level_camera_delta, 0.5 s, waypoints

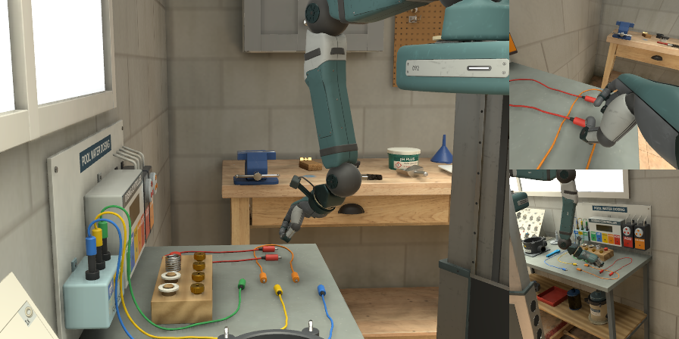R 60 409 1414, -56 83 -2, -3 0 100, 13, tips 17 27 106, 17 67 107, 6 44 74. Base. Camera 463, 0 17 99, 100 0 0

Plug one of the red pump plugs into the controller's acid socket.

R476554499500497502501t500500500i499500500m500500501 B500500500
